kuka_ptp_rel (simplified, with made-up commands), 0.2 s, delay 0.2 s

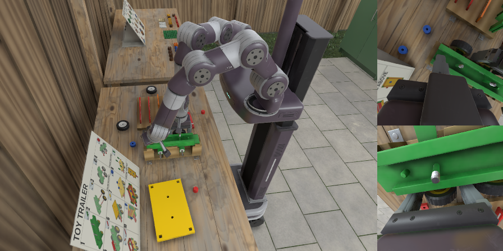R joints -38 69 0 106 -23 7 150, 351 26 819, 1 -6 -100, 100 1 1, 82. L joints 5 39 57 63 74 35 -142, 492 100 879, 20 -54 -82, -94 -35 0, 0. Torso joints 804. Base. Camera 452 866 1693, -12 -71 -69, -99 14 3

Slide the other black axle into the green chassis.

R: PTP_REL {A1 -0.18, A2 -2.17, A3 -0.35, A4 1.77, A5 1.66, A6 0.68, A7 -1.50}
L: PTP_REL {A1 -0.13, A2 -2.67, A3 0.72, A4 1.38, A5 -0.28, A6 -0.10, A7 -0.80}
L: GRIP(40.0)
